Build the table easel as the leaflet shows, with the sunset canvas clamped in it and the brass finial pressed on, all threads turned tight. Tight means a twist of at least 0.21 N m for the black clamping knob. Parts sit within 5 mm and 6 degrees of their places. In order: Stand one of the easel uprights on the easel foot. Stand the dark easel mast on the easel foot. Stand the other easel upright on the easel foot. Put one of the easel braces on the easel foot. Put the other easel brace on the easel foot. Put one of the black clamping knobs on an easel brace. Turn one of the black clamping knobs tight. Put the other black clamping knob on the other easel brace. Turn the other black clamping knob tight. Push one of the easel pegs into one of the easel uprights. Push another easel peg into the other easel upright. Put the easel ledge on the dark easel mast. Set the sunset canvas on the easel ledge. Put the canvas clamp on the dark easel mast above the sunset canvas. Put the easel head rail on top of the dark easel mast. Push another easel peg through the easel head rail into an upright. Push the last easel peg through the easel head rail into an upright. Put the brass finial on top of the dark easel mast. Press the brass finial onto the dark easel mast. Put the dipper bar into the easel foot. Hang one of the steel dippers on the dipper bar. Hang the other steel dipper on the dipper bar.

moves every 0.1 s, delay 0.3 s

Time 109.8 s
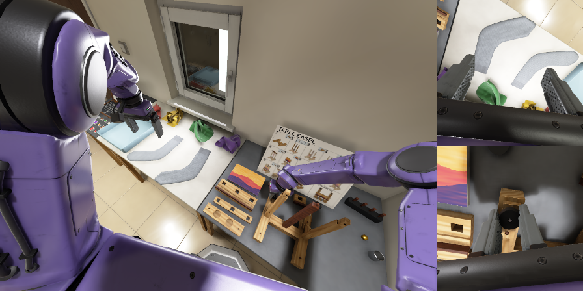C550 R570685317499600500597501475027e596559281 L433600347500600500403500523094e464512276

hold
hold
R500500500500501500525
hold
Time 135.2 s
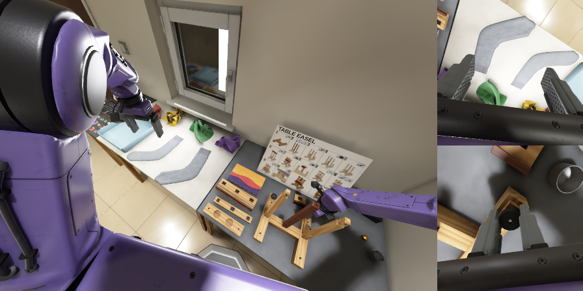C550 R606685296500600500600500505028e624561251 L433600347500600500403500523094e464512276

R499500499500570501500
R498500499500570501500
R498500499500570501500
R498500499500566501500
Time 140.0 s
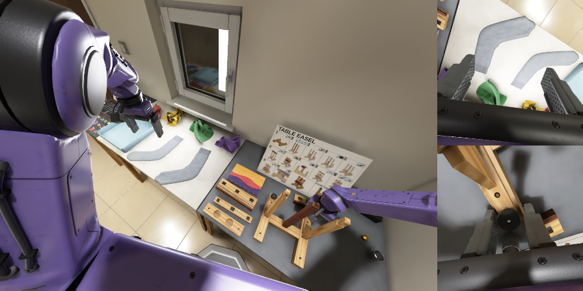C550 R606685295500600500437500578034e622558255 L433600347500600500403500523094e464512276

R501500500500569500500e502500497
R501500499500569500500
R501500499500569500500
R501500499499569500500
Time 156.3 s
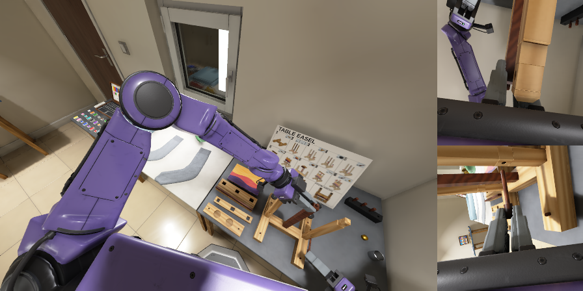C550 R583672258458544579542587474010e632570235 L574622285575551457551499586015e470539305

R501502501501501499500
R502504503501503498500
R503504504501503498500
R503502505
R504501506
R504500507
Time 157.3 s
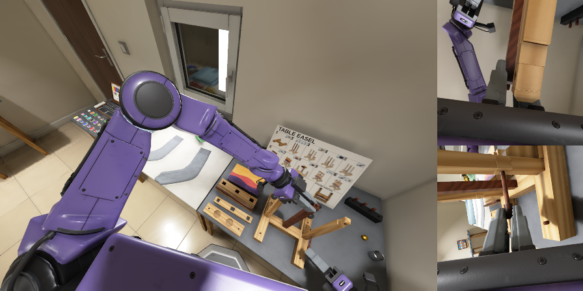C550 R585673261461544581543586474010e632571234 L574622285575551457551499586015e470539305

R505500509501501500500
R506500510
R506500511
R507500512
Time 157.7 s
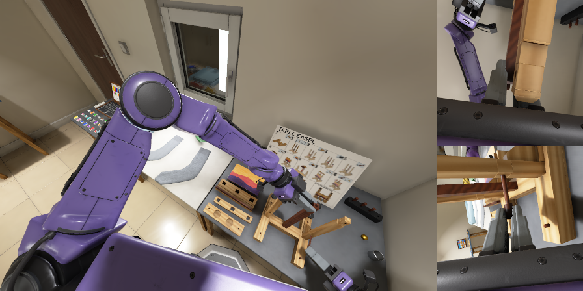C550 R586673262460544580543586474010e632570236 L575622286575551457551498586015e470540305

R507501512
R507501511
R507500511
R507500511
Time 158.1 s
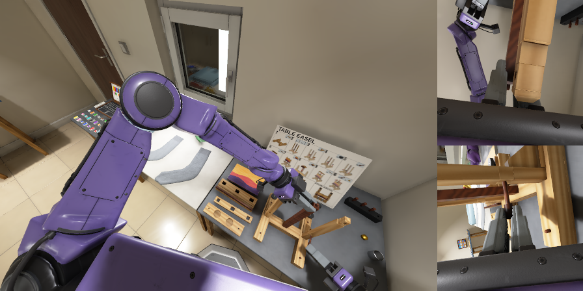C550 R587673265460544580543586474010e632569237 L575622286575551457551498586015e470540305

R507500511
R507501511
R506501512
R506500511
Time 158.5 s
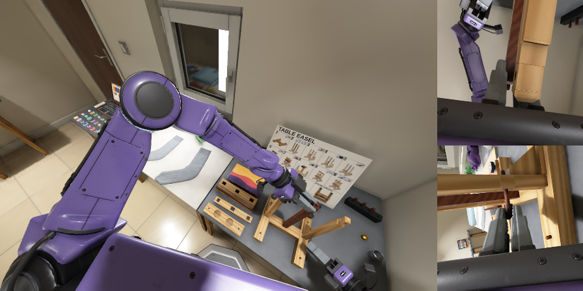C550 R588673266460544580543586474010e631569238 L575622286575551457551498586015e470540305

R506500510
R500501500500500500500 L501501501500500500500
hold
R499501498500501500500
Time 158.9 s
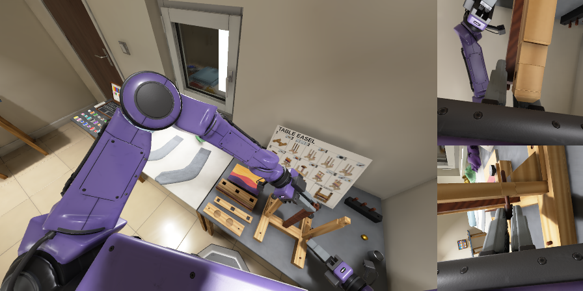C550 R589673268460544580543586474010e631568239 L575622286575551457551498586015e470540305

hold
hold
hold
R499500500500500500500 L500503499500500501500
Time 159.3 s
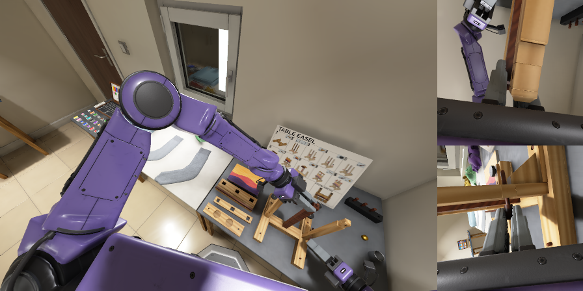C550 R589673268461544581543586474010e631568238 L574621285575551457551499586015e469539305

L500506498500501502500
L499509496500501503500
L498511496500501503500
hold
hold
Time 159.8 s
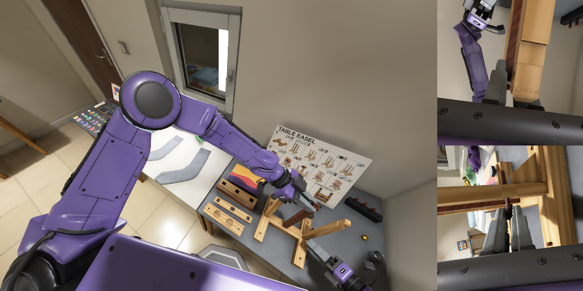C550 R589673268461544581543586474010e631569238 L575622285574551456551499586015e470539304

L498511496
hold
hold
R500500500500500500516
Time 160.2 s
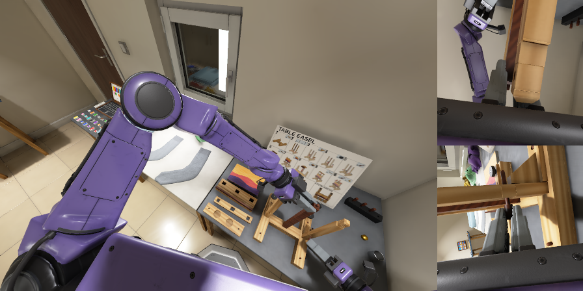C550 R589673268461544581543586474010e631569238 L575622285574550456551499586015e470540305

hold
hold
L499511496501501504500
R498501496
R493501489
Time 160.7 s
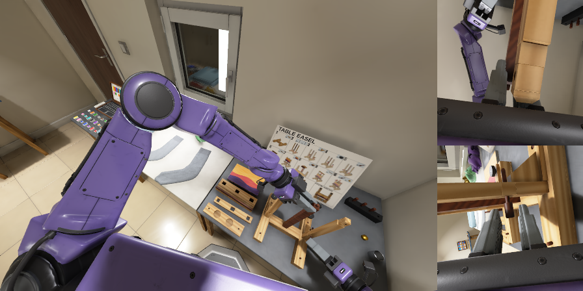C550 R589673268461544581543586474026e631569238 L575622285574550456551499586015e470540305

R491501486
R493501491
R496502497 L498511496
hold
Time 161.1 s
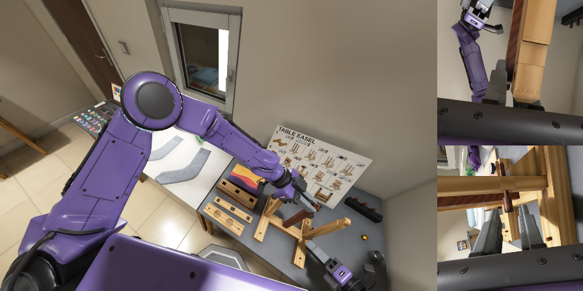C550 R587673265461544581543586474026e632570236 L575622285574551456552499586015e470540304

hold
hold
hold
hold
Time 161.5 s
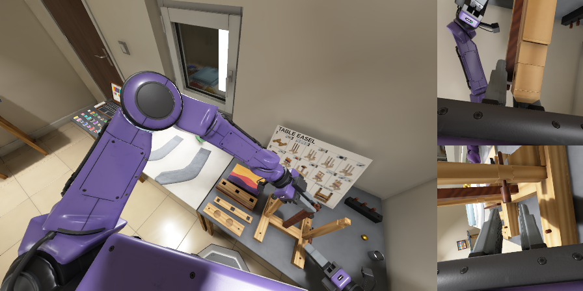C550 R585673264461544581543586474026e632571235 L575622285574551456552499586015e470540304

R501500501500500500474
hold
hold
R500500500
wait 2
R501500501
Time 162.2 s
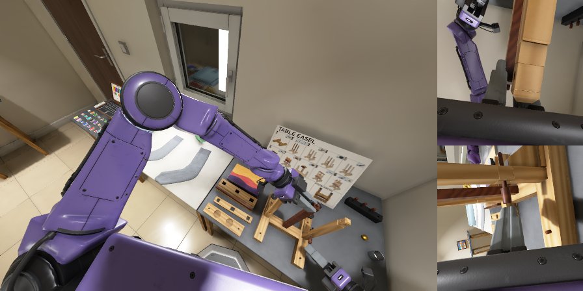C550 R585673264461544581543586474000e632571235 L575622285574551456552499586015e470540304

R503500503
R504500505
R504500506
R503500506
R504500507
R505501508
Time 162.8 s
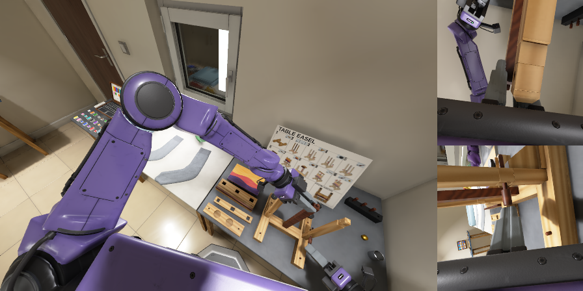C550 R586673265461544581543586474000e632570236 L575622285574551456552499586015e470540305

R506501509
R506501509
R506501509
R505501509
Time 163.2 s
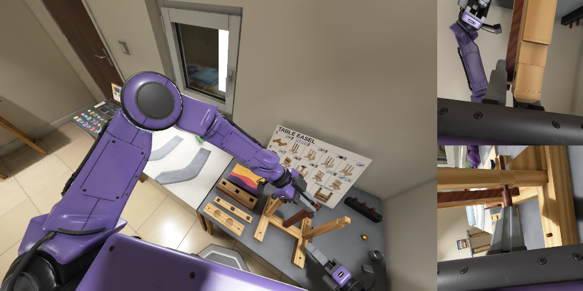C550 R587673266460544581543586474000e632570237 L575622286574551456551499586015e470540305

R505500509
R505500509
R506500510
R507501511
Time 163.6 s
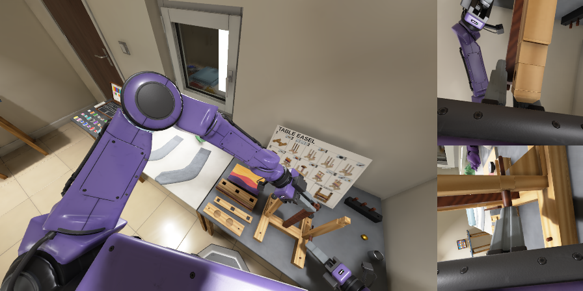C550 R587673267460544580543586474000e631569238 L575622285574551456551499586015e470540305

R501501501500501500500 L501501502500500500500
hold
L502501500
hold
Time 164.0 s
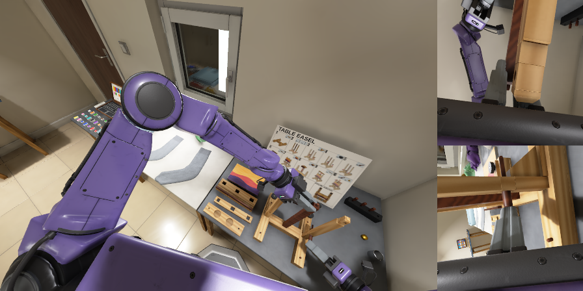C550 R588673268460544580543586474000e632569239 L575622286575551457551499586015e470540305

hold
hold
hold
R507494489501501500528
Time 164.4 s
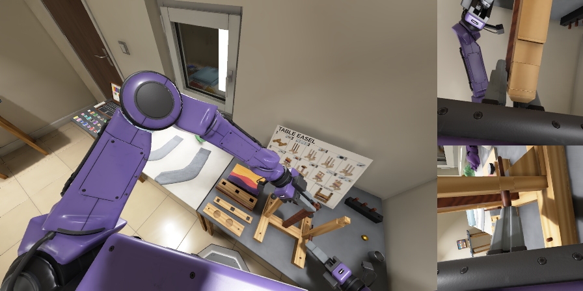C550 R587673267460544580543586474000e631569238 L575622286574551457551499586015e470539304

R514488480499504502500
R526488484493512509500
R535492497487522516500
R540497509483529521500
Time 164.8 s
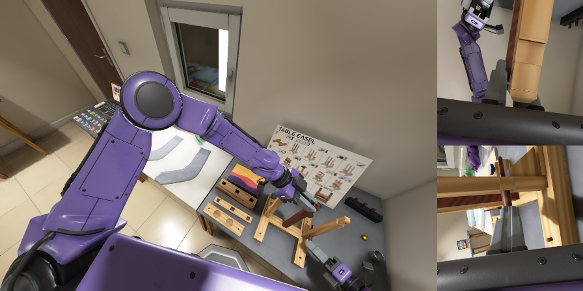C550 R589672265461544581543586474026e631567237 L575622285574551456551499586015e470539304

R541499516483533523500
R541501518485535523500
R541501519487537523500
R541501518489538522500
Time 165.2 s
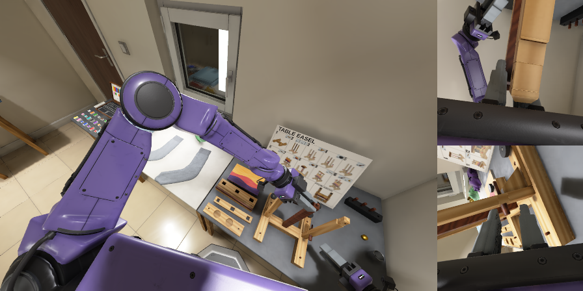C550 R601669264474551582515586451028e627561246 L575622285574551457551499586015e470539304

R540500518491538522500
R540500518494539522500
R540500518496539521500
R541500518498540520500e489487509
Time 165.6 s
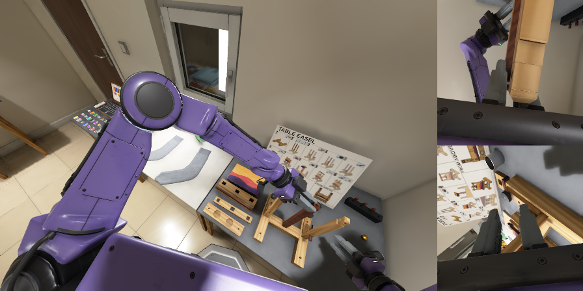C550 R616669271496560580465574442028e621556255 L575622285574551457551499586015e470540304

R541500517499540520500e491487505
R541499517502540519500e494488501
R540499516504541518500e497490497
R540499516506541516500
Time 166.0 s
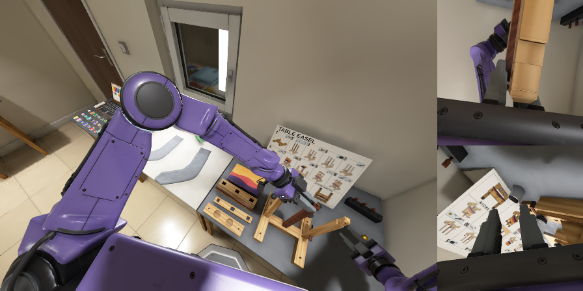C550 R631669277517566573424556468028e617552259 L575622285574551457551499586015e470540304

R539499516508541515500
R539499516510541514500
R539499515512541513500
R539498515514540511500
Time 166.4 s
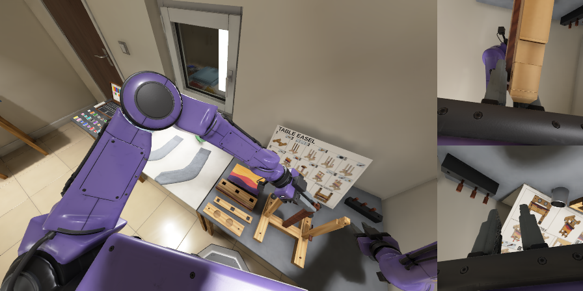C550 R646669283538568563408537516028e617548258 L575622285574551457551499586015e470539304

R538498515515538509500
R536500514515535507500
R533503513513529506500
R527508511509519503500
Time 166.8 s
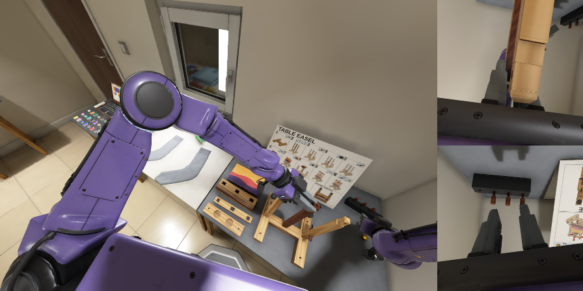C550 R661668289556567549425516565028e618549256 L575622285574551457551499586015e470539304

R522511510505510501500
R513509506
hold
hold
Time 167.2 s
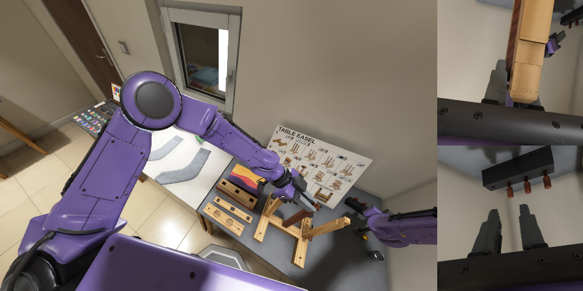C550 R673670294567564538450500587028e620555257 L575622285574551457551499586015e470539304

hold
hold
R507508505
R514515510499499501500
